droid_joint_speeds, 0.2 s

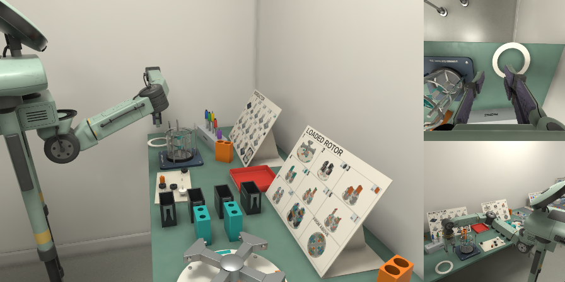R joints 6 107 -88 80 -73 95 -87, 697 332 139, -1 -1 -100, 31 95 -1, 40. Torso joints 618. Base. Camera 167 -1134 624, 47 81 -36, 86 -51 -3

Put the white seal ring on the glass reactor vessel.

[-0.06, -0.20, -0.17, 0.02, -0.17, -0.20, 0.02, 0.67, 0.000, 0.000, 0.000, 0.00]
